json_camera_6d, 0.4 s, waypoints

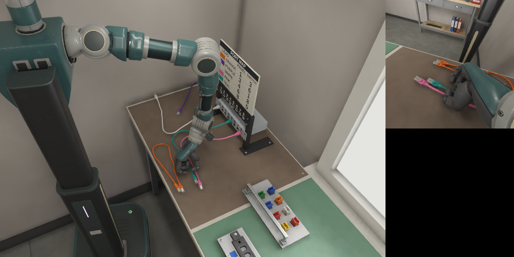R -13 185 1320, 19 91 37, -92 30 -26, 7, tips 19 31 105, 18 63 107, 6 44 74, -10 40 66, -21 39 60. Base. Camera 1908, 0 -68 -73
{"arm": {"position": [-0.013, 0.185, 1.320], "rotation": [0.346, 0.294, -0.891, -0.919, 0.296, -0.259], "gripper": 0.007, "thumb": [0.019, 0.031, 0.105], "index": [0.018, 0.063, 0.107], "middle": [0.006, 0.044, 0.074], "ring": [-0.010, 0.040, 0.066], "little": [-0.021, 0.039, 0.060]}, "base": [0.000, 0.000, 0.000]}

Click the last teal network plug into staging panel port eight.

{"arm": {"position": [-0.014, 0.184, 1.318], "rotation": [0.347, 0.296, -0.890, -0.919, 0.295, -0.261], "gripper": 0.007, "thumb": [0.017, 0.031, 0.107], "index": [0.018, 0.062, 0.108], "middle": [0.006, 0.044, 0.074], "ring": [-0.010, 0.041, 0.065], "little": [-0.021, 0.039, 0.060]}, "base": [0.000, 0.000, 0.000]}
